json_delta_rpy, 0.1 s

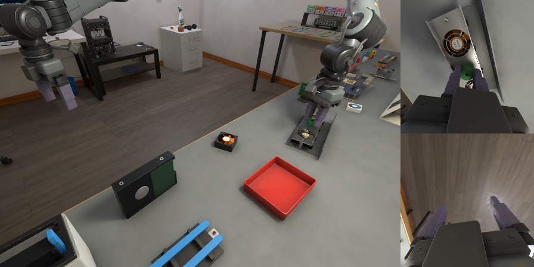R 562 -152 145, 0 0 -100, 0 -100 0, 94. L 144 530 58, 0 0 -100, 62 79 0, 29. Base. Camera 838 474 439, -70 -38 -61, -48 88 1

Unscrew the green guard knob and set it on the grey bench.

{"left": {"position": {"x": -0.1, "y": -0.1, "z": 0.0}, "rotation": {"roll": 0.3, "pitch": -0.4, "yaw": 11.6}, "grip": 0.16}}
